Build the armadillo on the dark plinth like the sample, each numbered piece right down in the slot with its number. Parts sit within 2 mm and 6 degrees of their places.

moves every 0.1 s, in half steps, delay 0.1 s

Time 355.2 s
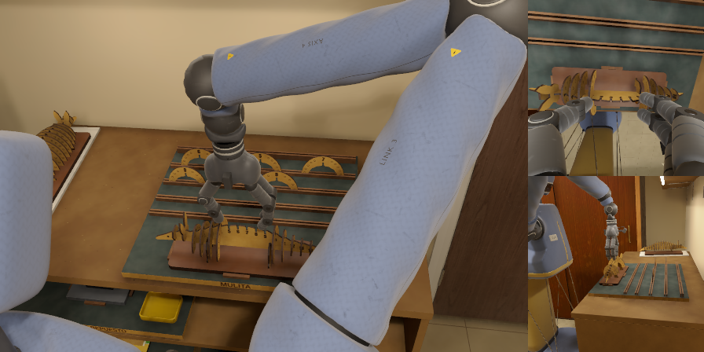C540 R480691437506600500599494484076t500449677i515548678m485548678e565563390

R499496498
Rt500501500
hold
Ri500499500m500499500
R498498501t500509500i500491500m500491500
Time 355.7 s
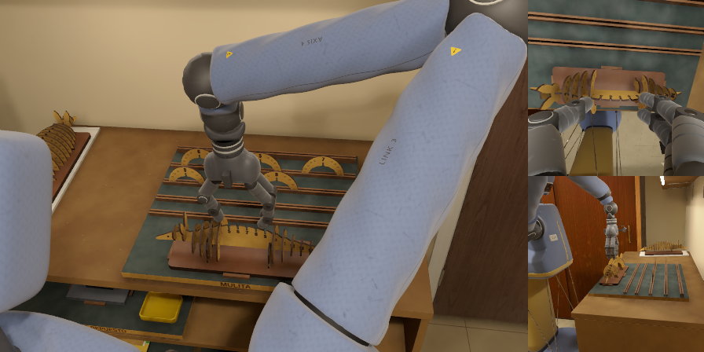C540 R480690437506600500599494484076t500450677i515548678m485548678e565563390

R499498507500504500500t500512500i500488500m500488500
R500500527500516500500t500512500i500488500m500488500
R503502550500532500500t500512500i500488500m500488500e490512521
R507504577500548500500t500512500i500488500m500488500e484518530
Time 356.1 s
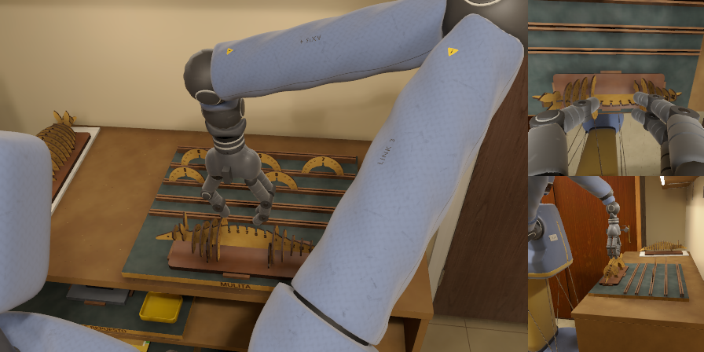C540 R481690442506600499597494476052t500462677i515536678m485536678e564564391

R512502604500562500500t500513500i500488500m500488500e478526540
R513504621502572499500t500513500i500488500m500488500e472534547
R514506627502578499500t500504499i500497499m500497499e469540554
R515508629502580499500t500514495i500489497m500489497e463542556
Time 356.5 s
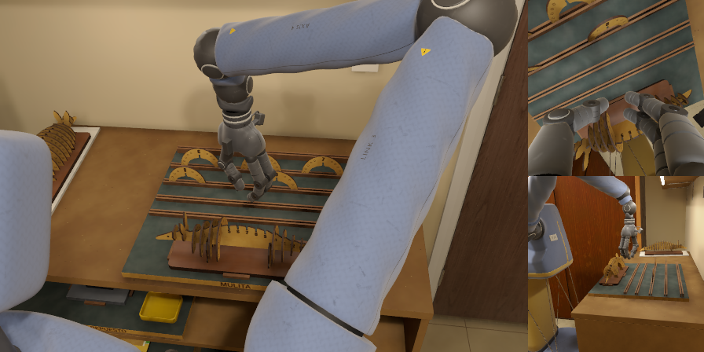C540 R484692465505600495575493434022t500478677i515522678m485522678e559568399

R515508629502578499500t500503499i500498499m500498499
R514512627502578499500t500511497i500491498m500491498
R514514627504578498500t500496503i500500502m500500502
R513518614503570496500t500504499i500497500m500496500e444538553
